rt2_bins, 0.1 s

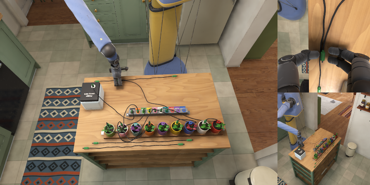R 423 -668 888, 0 0 -100, 95 -32 -1, 23, tips 0 -24 159, 15 22 160, -15 22 160. Base. Camera 1235 -768 2071, -48 15 -87, 37 93 -4

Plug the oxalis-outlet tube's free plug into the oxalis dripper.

0 128 128 128 128 128 128 228 128 130 128 128 126 128 128 126 128 128 128 128
